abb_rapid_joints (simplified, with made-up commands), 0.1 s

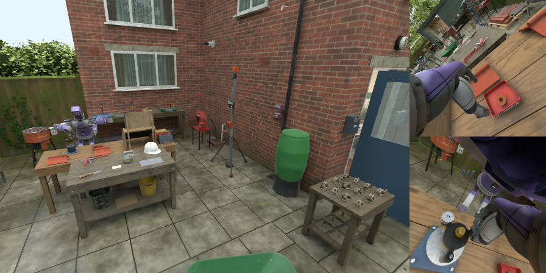R joints 135 23 -98 70 133 -112 -121, 489 -101 975, -1 1 -100, -99 11 1, 21, tips 15 27 125, 23 64 126, 6 64 125, -10 40 66. L joints 140 66 -89 127 69 -84 60, 495 232 1002, 3 9 -100, -100 -1 -3, 49, tips 15 -3 124, 15 -90 125, 6 -44 74, -10 -40 66. Torso joints 335. Base. Camera 4045 544 2097, -85 40 -34, 42 91 1
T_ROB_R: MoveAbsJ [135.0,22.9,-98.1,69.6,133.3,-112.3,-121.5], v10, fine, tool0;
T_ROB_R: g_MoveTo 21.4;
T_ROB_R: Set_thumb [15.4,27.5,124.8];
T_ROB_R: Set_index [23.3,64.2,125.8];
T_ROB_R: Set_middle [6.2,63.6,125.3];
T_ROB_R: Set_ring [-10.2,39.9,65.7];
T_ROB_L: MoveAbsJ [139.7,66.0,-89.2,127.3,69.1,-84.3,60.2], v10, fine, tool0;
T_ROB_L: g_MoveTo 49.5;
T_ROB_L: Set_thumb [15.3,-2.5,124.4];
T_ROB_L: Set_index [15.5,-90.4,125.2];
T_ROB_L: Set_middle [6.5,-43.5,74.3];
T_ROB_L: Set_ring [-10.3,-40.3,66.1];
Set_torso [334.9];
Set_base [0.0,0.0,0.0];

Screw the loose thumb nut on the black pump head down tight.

T_ROB_R: MoveAbsJ [135.6,29.9,-98.9,74.9,137.6,-99.9,-102.2], v300, fine, tool0;
T_ROB_R: g_MoveTo 3.4;
T_ROB_R: Set_thumb [16.1,40.2,120.8];
T_ROB_R: Set_index [22.6,57.6,123.4];
T_ROB_R: Set_middle [6.2,60.8,122.9];
T_ROB_R: Set_ring [-10.2,39.9,62.7];
T_ROB_L: MoveAbsJ [139.6,66.2,-89.4,127.4,69.0,-84.1,60.3], v20, fine, tool0;
T_ROB_L: Set_thumb [15.2,-2.6,124.4];
T_ROB_L: Set_index [15.5,-90.6,125.2];
T_ROB_L: Set_middle [6.4,-43.6,74.3];
T_ROB_L: Set_ring [-10.3,-40.2,66.2];
Set_torso [336.8];
Set_base [-0.1,0.1,0.0];
